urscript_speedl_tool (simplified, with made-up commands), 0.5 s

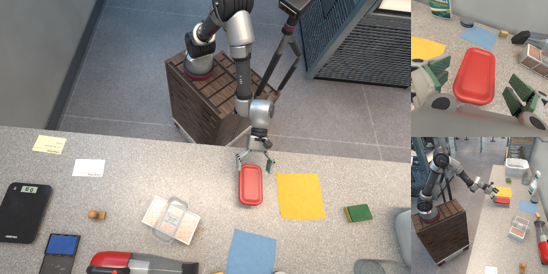R 257 863 227, -6 55 -84, -100 0 8, 112. Camera 971, 6 92 39, 100 -7 0

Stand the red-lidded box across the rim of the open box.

speedl(in_tool([-0.012, 0.000, 0.109, 0.01, 0.01, -0.01]), a=5)
rq_move(0)
